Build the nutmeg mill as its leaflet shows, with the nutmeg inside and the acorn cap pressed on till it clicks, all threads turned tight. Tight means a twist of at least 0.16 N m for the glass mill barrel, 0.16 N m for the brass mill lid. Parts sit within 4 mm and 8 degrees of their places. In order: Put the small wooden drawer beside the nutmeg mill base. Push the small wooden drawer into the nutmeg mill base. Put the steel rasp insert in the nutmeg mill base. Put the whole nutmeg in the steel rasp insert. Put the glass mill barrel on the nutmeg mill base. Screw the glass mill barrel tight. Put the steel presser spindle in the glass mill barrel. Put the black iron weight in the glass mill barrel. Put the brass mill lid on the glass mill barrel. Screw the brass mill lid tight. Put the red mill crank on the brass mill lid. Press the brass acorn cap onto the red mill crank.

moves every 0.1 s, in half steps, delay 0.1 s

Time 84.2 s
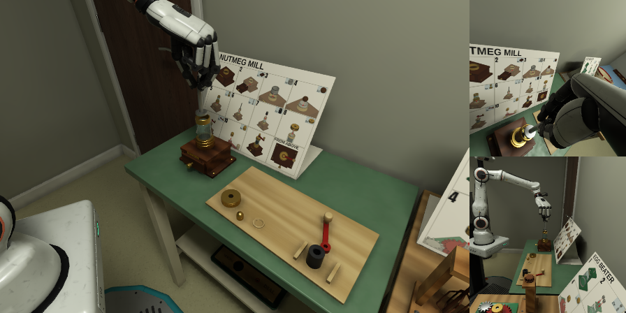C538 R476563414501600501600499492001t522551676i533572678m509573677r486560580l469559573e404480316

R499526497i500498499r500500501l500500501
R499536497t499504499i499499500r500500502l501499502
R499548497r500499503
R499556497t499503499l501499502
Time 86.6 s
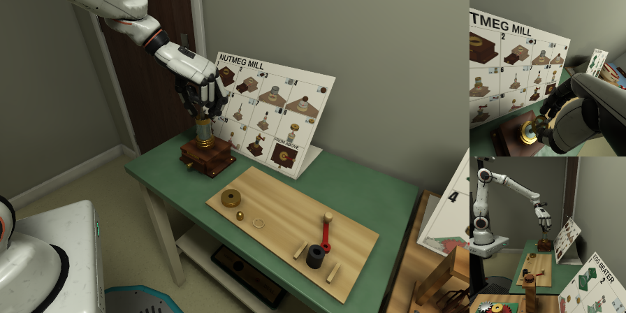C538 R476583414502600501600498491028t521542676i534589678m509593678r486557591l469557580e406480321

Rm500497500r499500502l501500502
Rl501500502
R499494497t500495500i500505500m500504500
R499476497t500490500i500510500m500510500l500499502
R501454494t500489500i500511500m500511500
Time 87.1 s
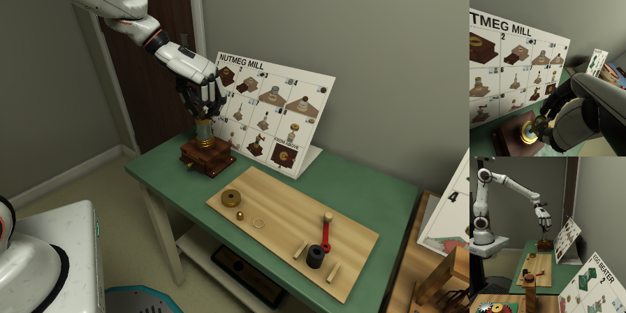C538 R476583414502600501600498491025t521543676i533589678m509589678r486557593l469557583e406480321

R508444473500502500500
R518450449498504499500l501499501
R536478424500506500500
R554508406499508502500
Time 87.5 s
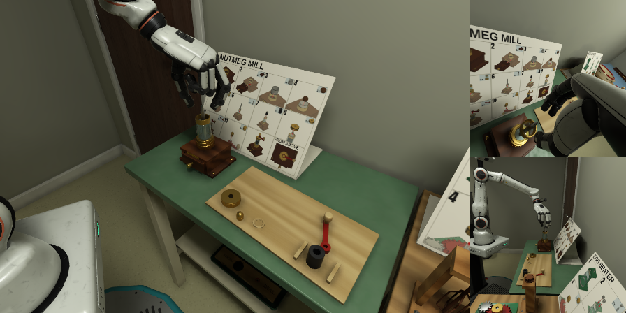C538 R478572408502600501599498490046t521533676i533600678m509600678r485557594l469556584e403479315

R565526397499508502500
R566530400498510499500
R564532404498510499500
R566534404499510497500
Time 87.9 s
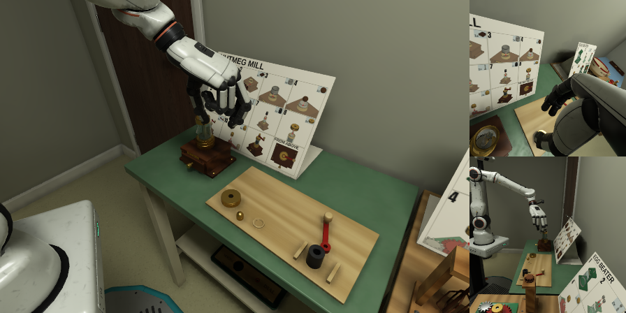C538 R491577387500600501599500484047t521533676i533600678m509600678r485557594l470555585e400479307

R567536403499512497500
R566538404498512499500
R569540403496512498500
R568540405497512497500
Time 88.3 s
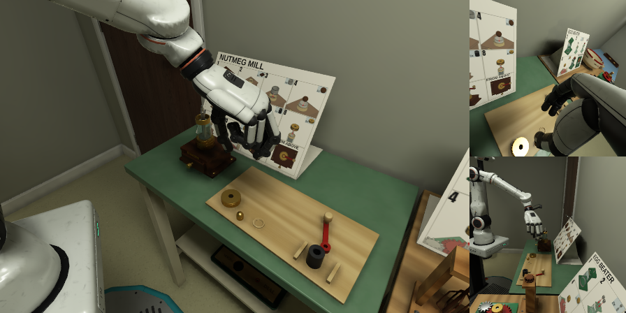C538 R506584367499600501597501477047t521532676i533600678m509600678r485557594l470555585e400479307

R567540407499512497500
R567542407499512497500
R569544408497510497500
R567544412497510497500
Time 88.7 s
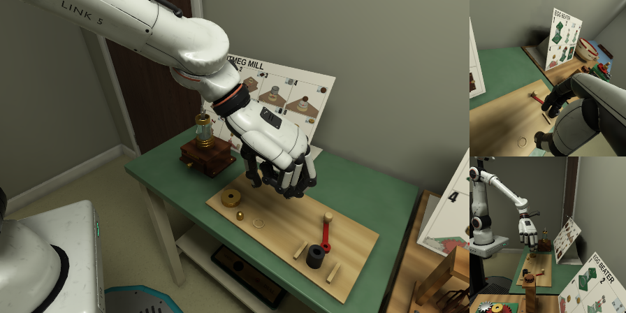C538 R520594346499600501595502469047t521532676i533600678m509600678r485557594l470555585e407479310

R565544417497510497500
R556540426497508497500
R544534445497506497500
R529528463
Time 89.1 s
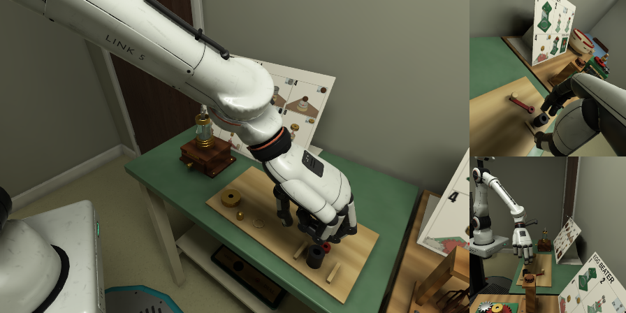C538 R534603328499600501593502463047t521532676i533600678m509600678r485557594l470555585e419481312

R516514483
R504504495499502497500
hold
hold
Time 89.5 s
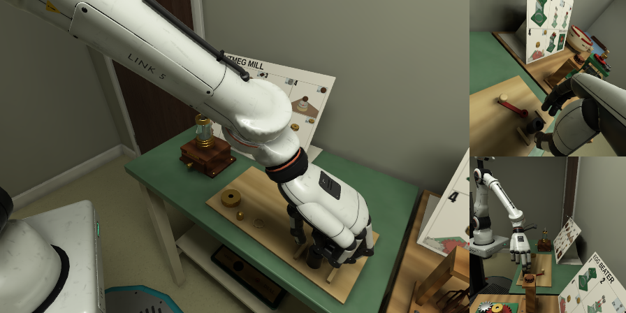C538 R539608323499600500592501461047t521532676i533600678m509600678r485557594l470555585e424483312

hold
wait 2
R500498500
hold
hold
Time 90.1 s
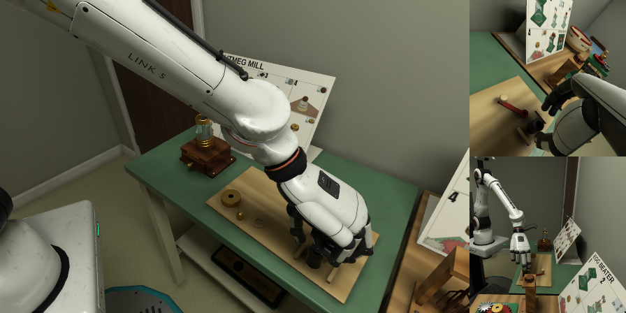C538 R539608323500600500592500461047t521532676i533600678m509600678r485557594l470555585e424483313

hold
R497516501
R496532500
R498540499
R498532499
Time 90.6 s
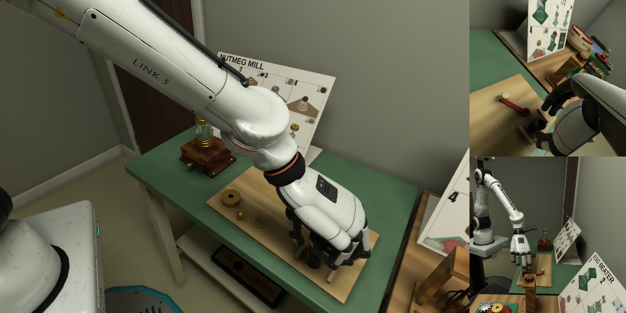C538 R538611324499600500592501461047t521532676i533600678m509600678r485557594l470555585e426483313

R498518499
hold
hold
Rt500502500i500499500m500498500
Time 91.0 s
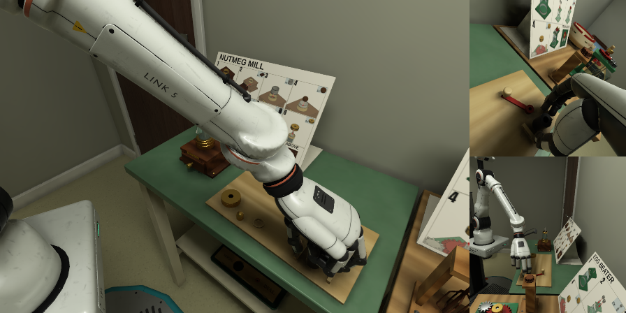C538 R538616324500600500592500461047t521532676i533600678m509600678r485557594l470555585e429484314

Rt500508500i500493500m500492500
Rt500511500i500490500m500489500
Rt500510500i500490500m500489500
Rt500508500i500495500m500495500
Rt500498500i500502500m500499500
